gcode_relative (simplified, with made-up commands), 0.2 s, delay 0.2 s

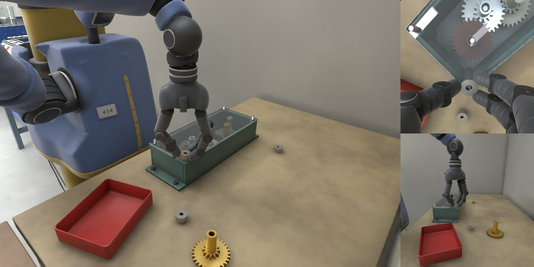R 592 -102 924, 0 -1 -100, 72 69 -1, 16, tips 0 -20 176, 15 18 177, -15 19 178. Base. Camera 1000 -501 1283, -58 65 -48, 74 67 0

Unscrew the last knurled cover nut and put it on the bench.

G91 G1 X1.2 Y-0.6 Z0.0 A0.1 B0.0 C20.6 S1.3
